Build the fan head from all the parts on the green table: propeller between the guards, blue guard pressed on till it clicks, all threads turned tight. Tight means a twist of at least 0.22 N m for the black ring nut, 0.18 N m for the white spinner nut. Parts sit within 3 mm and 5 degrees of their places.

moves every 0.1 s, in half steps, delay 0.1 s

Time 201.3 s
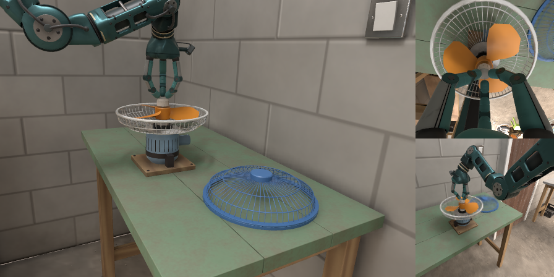C516 R467529461500600499524499403016t500484652i514508652m486508653e414491419

R501512503500478500500
R500512500498542499500
R498510499498594499500
R498510499500620500500
R499508502500624500500
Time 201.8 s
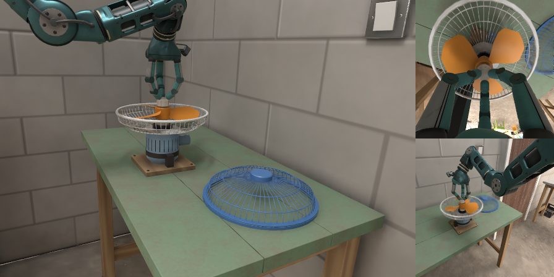C516 R467530461500600499525499403016t500484652i514508652m486508652e414490419

R499508502500626500500
R501506503501618498500
R501500503501576496500
R502494501501522498500
R502494501500460500500
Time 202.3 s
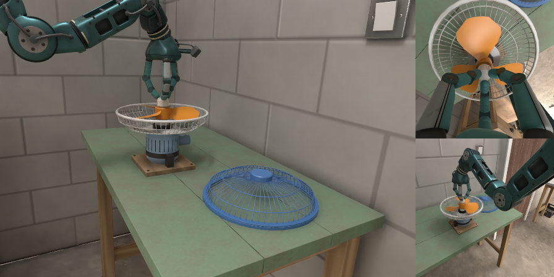C516 R467529462500600499434499425016t500484652i514508652m486508653e403498419

R502496501500410500500
R503498499503386499500
R503498499503378499500
R502498501500378500500
R501500503500386500500
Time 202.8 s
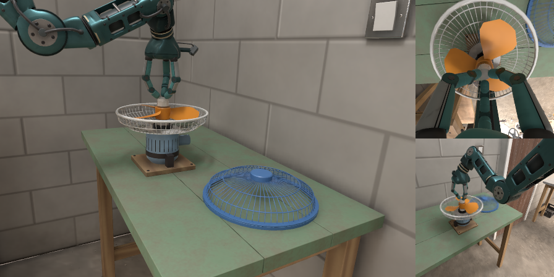C516 R467529461500600499514499401016t500484652i514508652m486508653e414491419

R501506503502428501500
R500514500502478501500
R501512498500542500500
R501510498500594500500
R500510500500620500500
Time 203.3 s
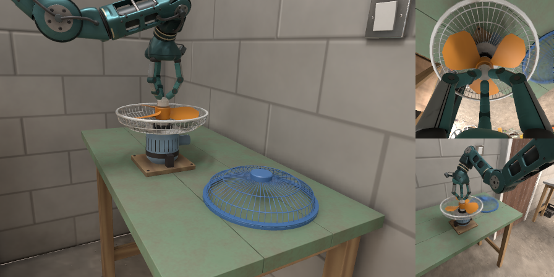C516 R468530461500600500536500407016t500484652i514508652m486508652e414490419

R499510502500626500500
R499510504500626500500
R501508503501618498500
R501500503501576498500
R501494503
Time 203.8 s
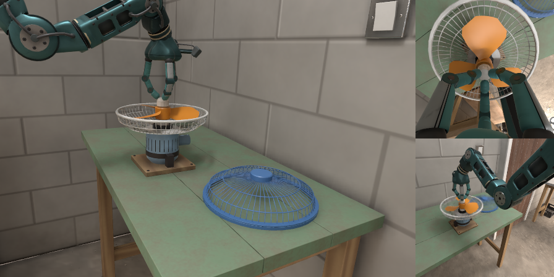C516 R467530461499600500437499423016t500484652i515508652m486508652e403498419

R502494501
R502494501501502498500
hold
hold
R500500500
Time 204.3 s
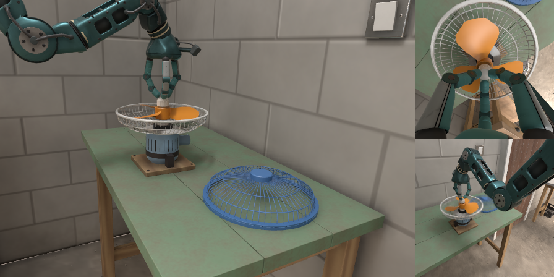C516 R467529462500600500432500427016t500484652i514508652m486508653e403498419

hold
hold
hold
hold
R498500499500452500500
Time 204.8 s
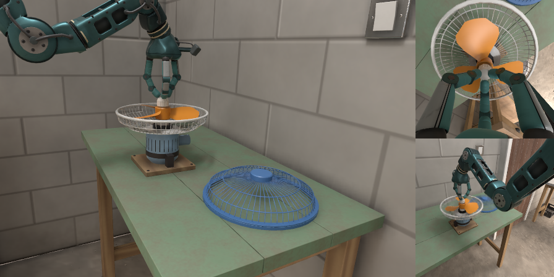C516 R468529462500600500432500427016t500484652i514508652m486508653e403498419

R498500499499402502500
R503500499500382500500
R504500499500380500500
R503500499500378500500
R502500501502386501500
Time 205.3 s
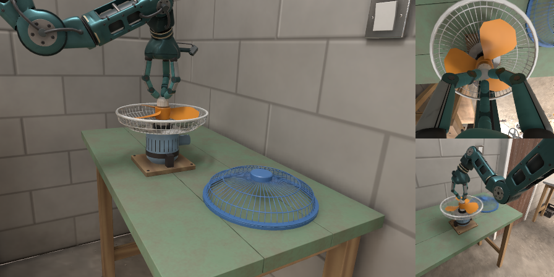C516 R467529461500600499502499400016t500484652i514508652m486508653e411493418

R499506502502426501500
R499512502502478501500
R500512500500542500500
R500510500498594499500
R500510500500620500500
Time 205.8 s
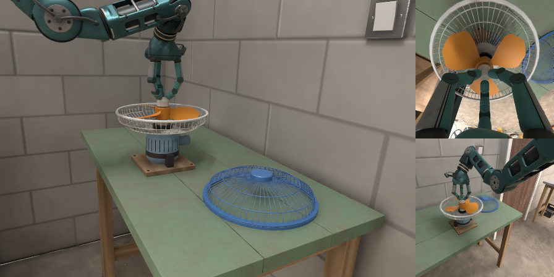C516 R468530461500600500535500406016t500484652i514508652m486508652e414490419

R499510502500626500500
R499510502500626500500
R501508503501618498500
R501500503501576498500
R501494503501524498500
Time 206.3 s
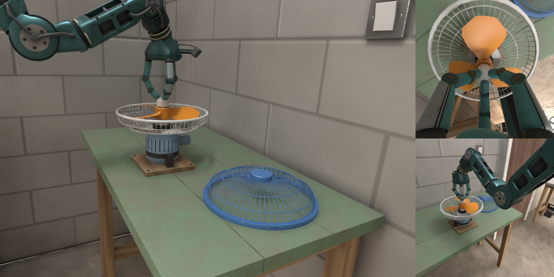C516 R467530461499600499437499423016t500484652i514508652m486508652e403498419

R502494501501460498500
R503496499500408500500
R503498499500384500500
R503498499502380501500
R502498501502380501500
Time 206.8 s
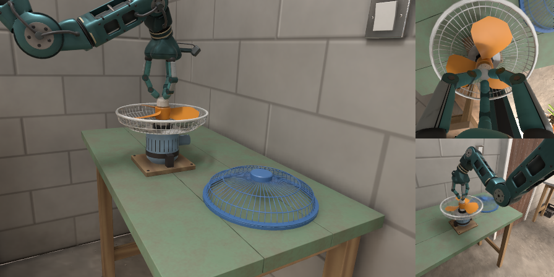C516 R467529461500600499481499402016t500484652i514508652m486508653e409495418

R502500501502388501500
R501508503502426501500
R499514502500476500500
R500510500500542500500
R500510500500594500500
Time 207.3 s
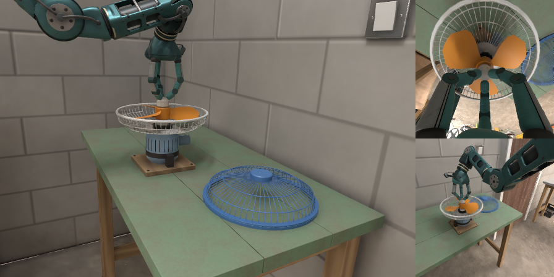C516 R467530462500600500554500416016t500484652i514508652m486508652e418486420

R500510500500620500500
R499510502500626500500
R499510502501626498500
R499508502501618498500
R501500503501576498500
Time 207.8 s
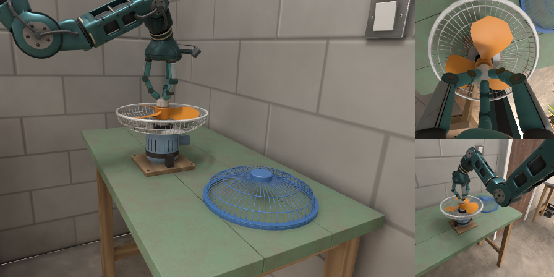C516 R467530461499600500451499413016t500484652i514508652m486508652e404498418

R501494503501524498500
R502494501501460498500
R503496499500408500500
R503498499500384500500
R503498499500380500500
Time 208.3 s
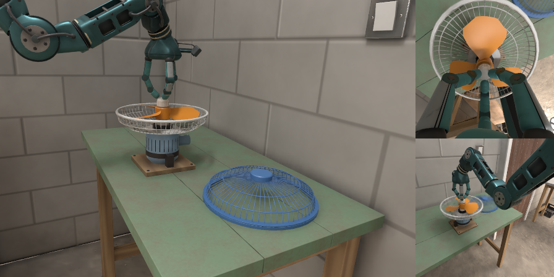C516 R467529461499600499471499404016t500484652i514508652m486508653e409495418

R502498501502380501500
R501500503502388501500
R501508503502426501500
R500514500500478500500
R501510498500542500500
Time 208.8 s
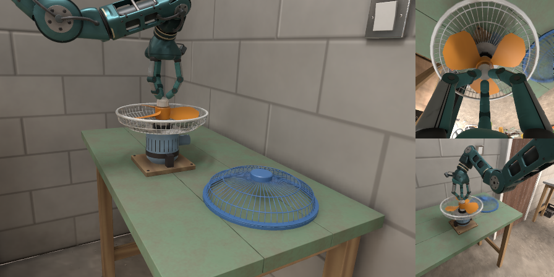C516 R467530462500600500553500415016t500484652i514508652m486508653e418487420

R501510498500594500500
R500510500500620500500
R499510502500626500500
R499510502501626498500
R499508502501616498500
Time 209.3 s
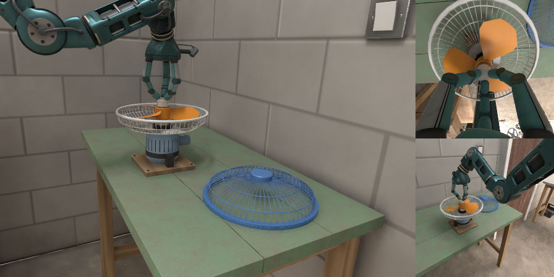C516 R467530461499600500470499405016t500484652i514508652m486508652e406497418

R501500503501576498500
R501494503
R502494501
hold
R500498500500502500500
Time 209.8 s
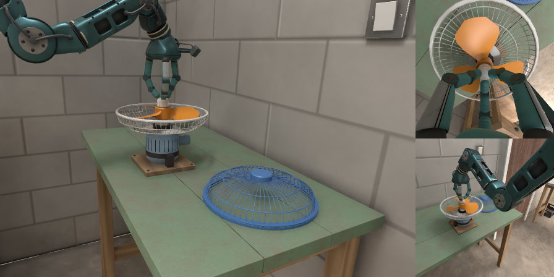C516 R467529462500600500432500426016t500484652i514508652m486508653e403498419

hold
hold
hold
hold
R501498498500452500500
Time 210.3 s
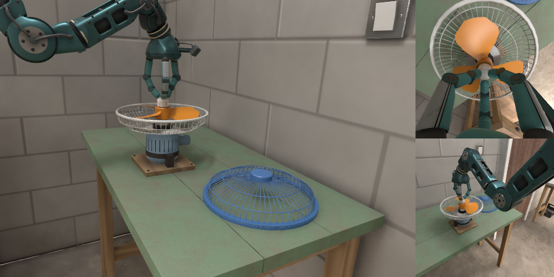C516 R467529462500600500432500427016t500484652i514508652m486508653e403498419

R501498498500402500500
R503498499501380498500
R502500501500380500500
R502500501500380500500
R502500501502388501500
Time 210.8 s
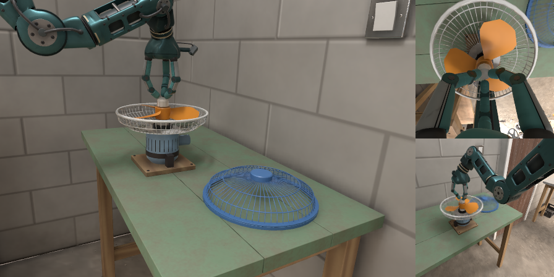C516 R467529461501600499513499401016t500484652i514508652m486508653e414491419

R502508501502426501500
R500514500502476501500
R500512500500542500500
R500510500500594500500
R499510502500620500500
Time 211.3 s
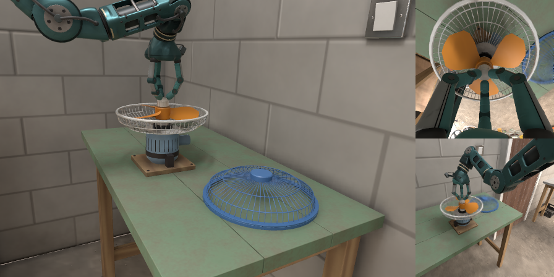C516 R468530461501600500535500406016t500484652i514508652m486508652e414491419

R499510502500626500500
R501508503500626500500
R501508503501616498500
R501500503501576498500
R501494503501524498500
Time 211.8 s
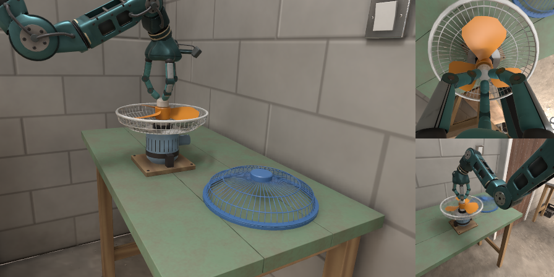C516 R467530461499600499443499418016t500484652i514508652m486508652e404498418

R504494501501460498500
R503496499501408498500
R501496498500384500500
R501498498500380500500
R502498501502380501500
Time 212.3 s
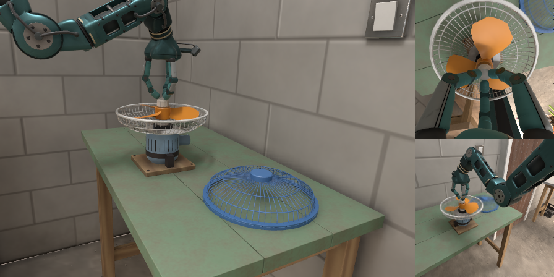C516 R467529461500600499481499402016t500484652i514508652m486508653e408495418

R503502503502388501500
R503506503502426501500
R500514500500476500500
R501512498500542500500
R500510500500594500500
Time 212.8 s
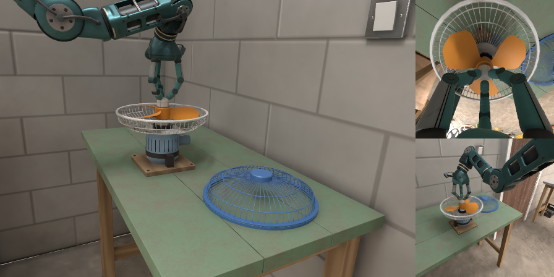C516 R468530462500600500551500414016t500484652i514508652m486508652e417488420

R500510500500620500500
R499508502500626500500
R501508503500626500500
R501508503501618498500
R501500503501576496500
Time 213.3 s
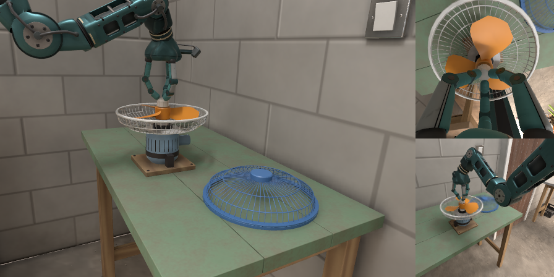C516 R467530461499600500451499413016t500484652i514508652m486508652e404498418

R501494503501522498500
R504494501501460498500
R503496499501410498500
R501498498500384500500
R503498499500380500500
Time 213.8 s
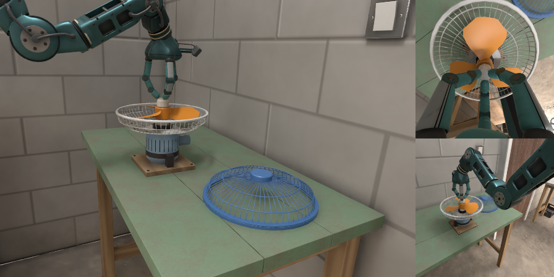C516 R467529462500600500470500405016t500484652i514508652m486508653e408495418

R502498501500380500500
R501500503502388501500
R501506503502426501500
R502512501500476500500
R501512498500542500500
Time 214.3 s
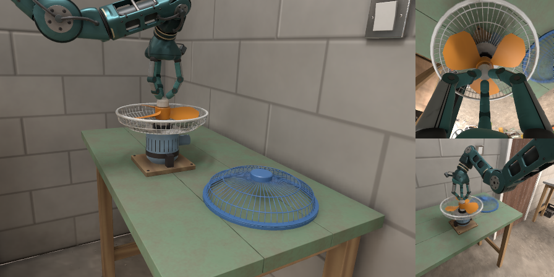C516 R468530462500600500553500415016t500484652i514508652m486508653e418487420

R500510500500594500500
R500510500500620500500
R499510502500626500500
R499510502501626498500
R501508503501618498500
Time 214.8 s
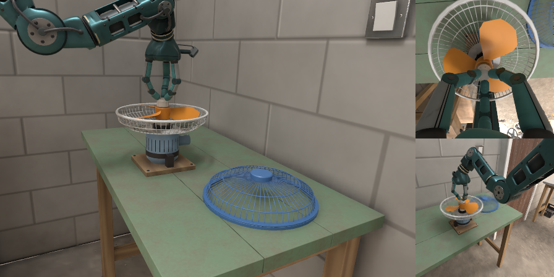C516 R467530461499600500471499404016t500484652i514508652m486508652e406497418

R501500503501576498500
R503494503501530498500
R504494501
hold
hold
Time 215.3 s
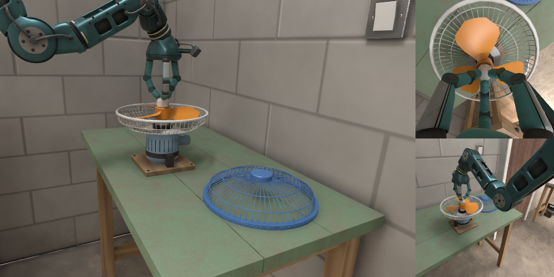C516 R468529462500600500432500426016t500484652i514508652m486508653e403498419

hold
hold
hold
R500500500500452500500
R498498499500404500500
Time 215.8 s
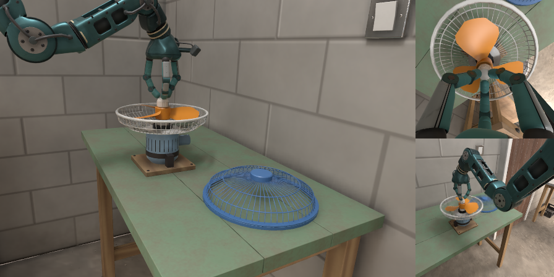C516 R467529462500600500434500425016t500484652i514508652m486508653e404498418

R501498498500382500500
R503500499500380500500
R502500501500378500500
R502500501502386501500
R501506503502426501500
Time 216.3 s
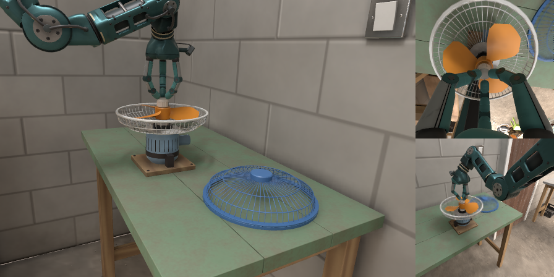C516 R467529461501600500534499406016t500484652i514508652m486508653e416488420

R499512502500478500500
R500512500500544500500
R500510500500594500500
R500508500500620500500
R499508502500626500500
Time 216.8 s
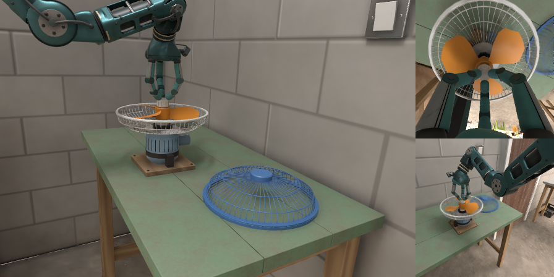C516 R467530461501600500525500403016t500484652i514508652m486508652e414491419

R499508502500626500500
R501506503501618498500
R501500503501576498500
R501492503501522498500
R502494501501458498500
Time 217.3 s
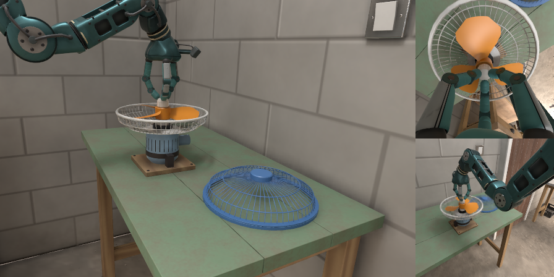C516 R467530462499600500433499426016t500484652i514508652m486508653e403498419

R503496499501408498500
R501498498500386500500
R503498499502380501500
R502498501502378501500
R502500501502386501500
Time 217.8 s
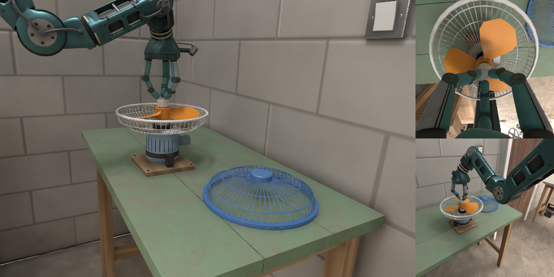C516 R467529461500600499502499400016t500484652i514508652m486508653e411493418

R501506503500426500500
R501514503500478500500
R500512500500542500500
R499510497500594500500
R500508500500620500500
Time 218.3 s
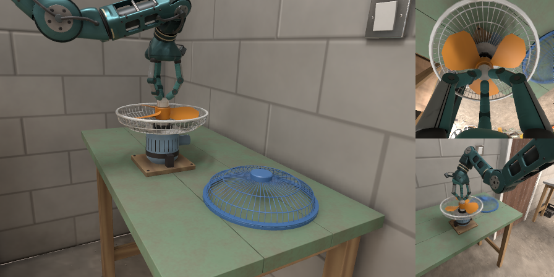C516 R468530461500600500535500406016t500484652i514508652m486508652e414491419

R499508502500626500500
R499508502500626500500
R499506502501618498500
R501500503501576498500
R501492503501522498500
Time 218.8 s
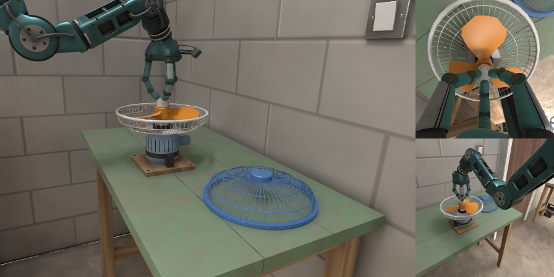C516 R467530461500600500436499423016t500484652i514508652m486508653e403498419

R502492501501458498500
R503496499501410498500
R503498499500386500500
R503498499500380500500
R502498501502378501500
